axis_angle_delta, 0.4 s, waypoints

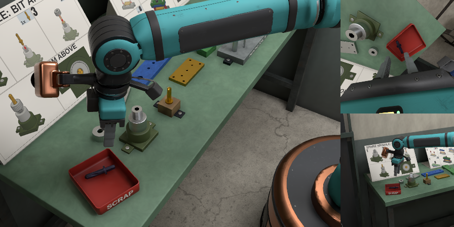R 796 -195 128, 14 -4 -99, 29 96 0, 38. Camera 968 392 779, -34 -62 -70, -88 48 0

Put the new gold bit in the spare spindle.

position: -14.6 -7.8 0.8; rotation: -0.32 -0.92 -0.23 21.0
